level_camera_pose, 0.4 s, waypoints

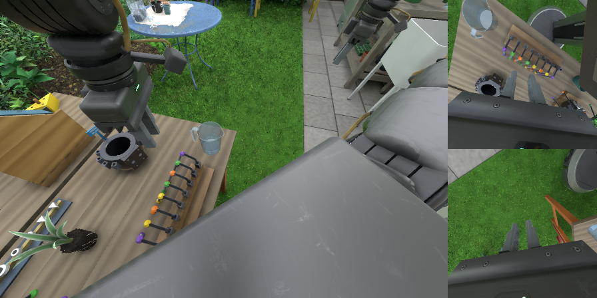R 428 290 587, -12 99 6, -45 0 -89, 16. L -146 238 184, 1 100 -3, 4 -3 -100, 24. Base. Camera 553, 0 84 54, 100 0 0
R607573397488599506455500411016 L463559296501600497504497400024 B500500500

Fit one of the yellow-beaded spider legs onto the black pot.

L465570292501600496549496413024
